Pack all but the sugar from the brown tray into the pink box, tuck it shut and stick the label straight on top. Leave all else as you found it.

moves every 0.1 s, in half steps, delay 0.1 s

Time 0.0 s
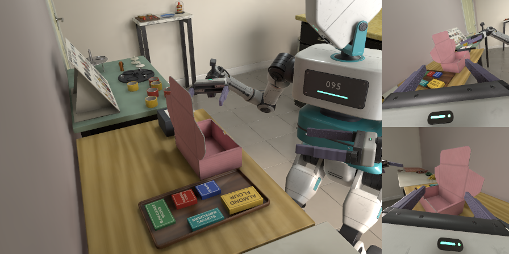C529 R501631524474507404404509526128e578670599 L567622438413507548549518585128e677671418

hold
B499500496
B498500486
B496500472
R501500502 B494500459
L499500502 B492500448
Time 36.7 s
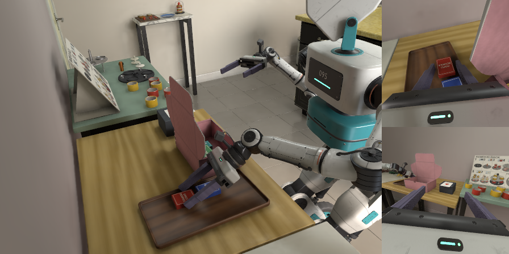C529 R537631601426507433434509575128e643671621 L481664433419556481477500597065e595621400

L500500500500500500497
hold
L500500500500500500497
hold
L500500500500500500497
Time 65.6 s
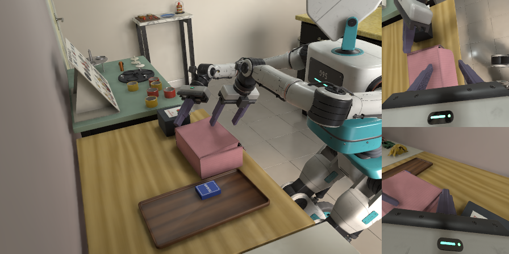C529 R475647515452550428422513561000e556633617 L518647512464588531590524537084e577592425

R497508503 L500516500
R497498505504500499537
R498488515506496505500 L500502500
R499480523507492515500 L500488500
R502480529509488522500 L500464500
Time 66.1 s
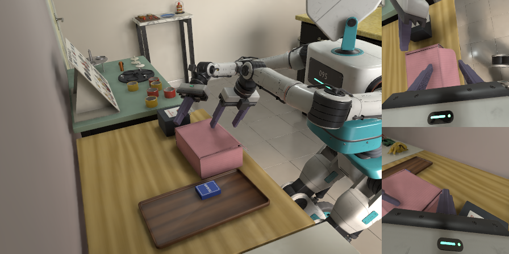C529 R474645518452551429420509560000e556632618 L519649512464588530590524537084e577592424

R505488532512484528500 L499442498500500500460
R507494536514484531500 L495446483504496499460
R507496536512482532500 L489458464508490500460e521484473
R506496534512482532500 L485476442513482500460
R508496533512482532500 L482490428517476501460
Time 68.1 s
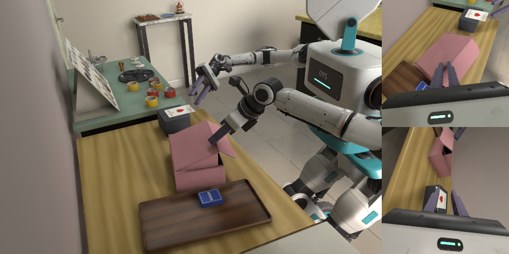C529 R492640557456529415460409490037e588630647 L507635465446575539558500581014e602600395

R503528510504496507500
R501520502
hold
hold
hold
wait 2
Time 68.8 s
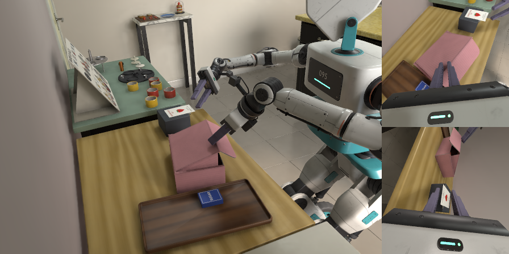C529 R493645559457529415465407486037e591631647 L507635465446575539558500581014e602600395

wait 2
R502490499
R504478499499500498463
R501472489496504493500
R496472478492510488500
R489482470490516480500
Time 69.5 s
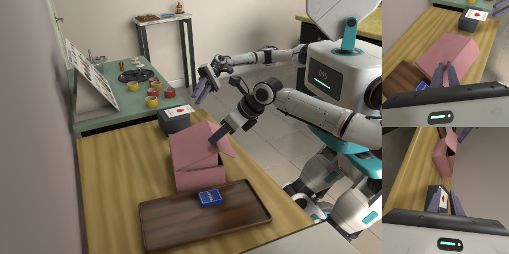C529 R494641557456529415461409489016e590629648 L507635465446575539558500581014e602600395

R483492465488518474500
R480498460486520475500
R480500460486520475500
R480498460486520473500
R480498460486520473500 L500498500
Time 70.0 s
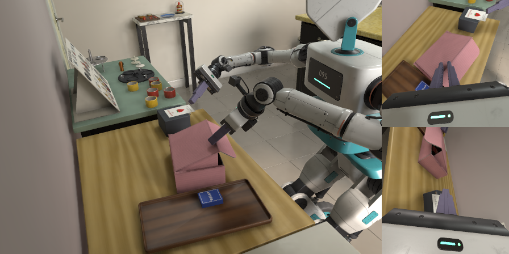C529 R489639547448531420440420508000e584629645 L507635465446575539558500581014e602600395

R480500462486520473500 L498492501
R480502462486520473500 L492482500
R480500460486522473500 L485470498e492480509
R480500460486522473500 L482464497
R480500462486520473500e464506469 L480462498
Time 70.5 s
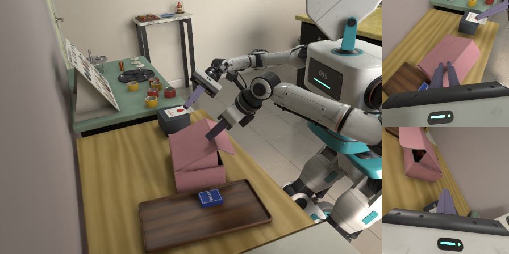C529 R483639535442535427426440531000e575630639 L505630465446575539558500581014e601598396

R478500463484520474500e464512465 L474464497
R480500462484522474500e465516460 L472462496
R480500462486522473500 L470464499498500501540
R480500462486520475500 L475466506495506504540
R482502462486520475500 L482468516490512507540
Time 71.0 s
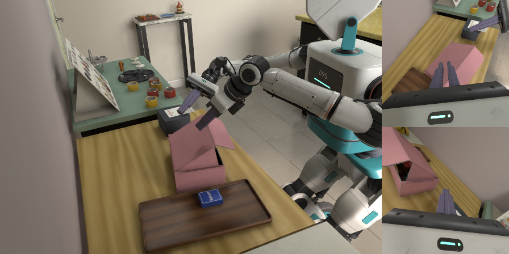C529 R477639524437540433422466553000e564634628 L497620465447575539559501581014e596593401

R482500462486520473500 L493472525484518511540
R482500462486520473500 L503478532483522512539
R482502462486520475500 L508480535481524512500
R482502460486520475500 L509480537479526513500
R484504461486520475500 L510480539481526514500
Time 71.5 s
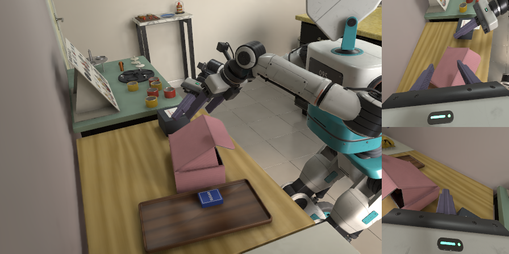C529 R472639513436548439429494570000e555636613 L497613473446576537573519566076e591589407

R485508463489518476500 L509480537481524514500
R490518466490512482500 L509478537481524512500
R495528468495508489500 L509480537481526512500
R500534479 L509484537479526513500
R500532487 L510490533479524513500
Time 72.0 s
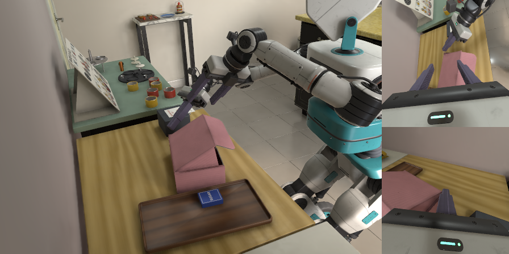C529 R469644504438554443438511578000e550637600 L499607483446576536582540540076e588584412

R501524496 L508504525481524512500
R502520499 L504516513483524512500
L500520506486520508500
L498516501490514507500
L498508499495508504500
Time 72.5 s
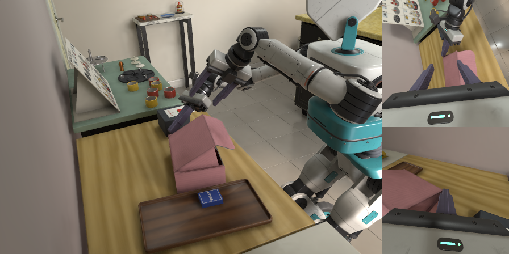C529 R469647503437552443439511578000e551640600 L501609488445576534583553515076e587584414

L499502498498502501500
hold
hold
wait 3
L496502499
hold
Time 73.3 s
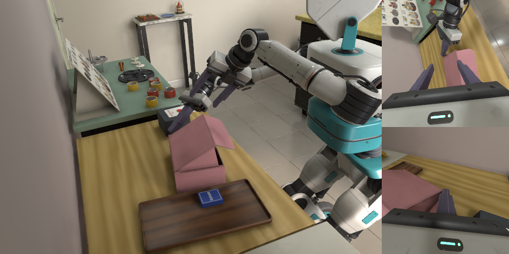C529 R469647503437552442439511578000e551640600 L501610488445576534583554512076e587584414

hold
hold
L516524497500500500528
L532550495
L543570491
L548582494501500502500
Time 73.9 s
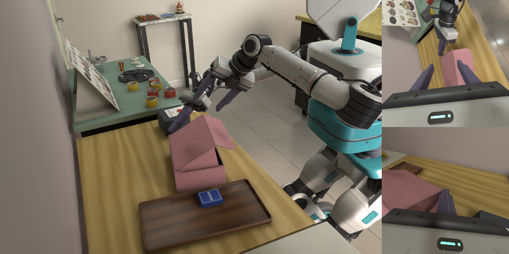C529 R469647503437552442439511578000e551640600 L504615487445576534583555512076e589587410

L528578502e517526474
L502564508
L481536508
L470508505
L473484502
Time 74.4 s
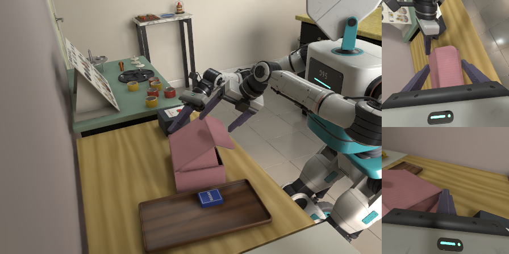C529 R469647503437552442439511578000e551640600 L509633488444575534582556512104e591594405

L483470499
L487462498
L485464498
L484466496
L487468498
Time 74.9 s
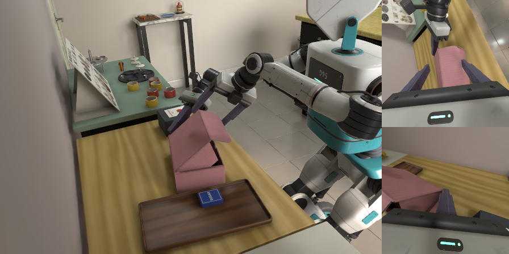C529 R469647503437552442439511578000e551640600 L504625488444576534582555512104e589591408

L503472495
L515474493500500500472
L510474493
L498474499499500498500
L483482505501500496500
